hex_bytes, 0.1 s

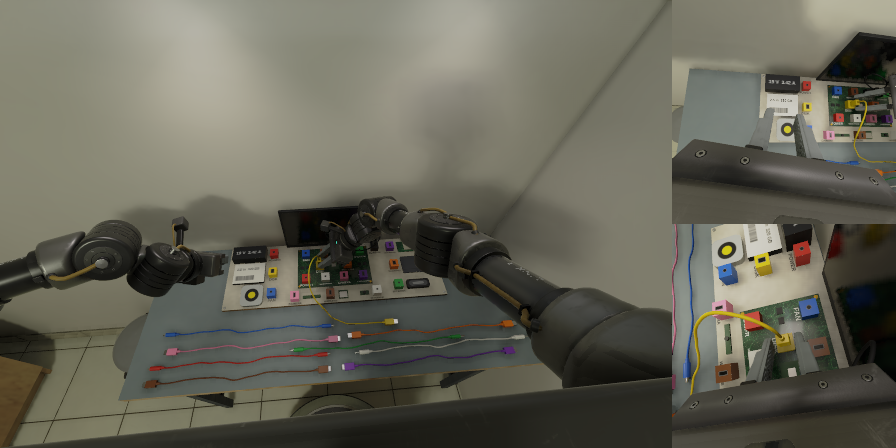R -45 770 456, -61 79 -5, -8 0 100, 29. L -301 601 359, 6 81 58, 100 0 -10, 29. Base. Head -5 52. Camera 826, 0 79 62, 100 0 0

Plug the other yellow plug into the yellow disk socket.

8037FC7D3800800800BD37EF8318067D9836870BD2800800800800800
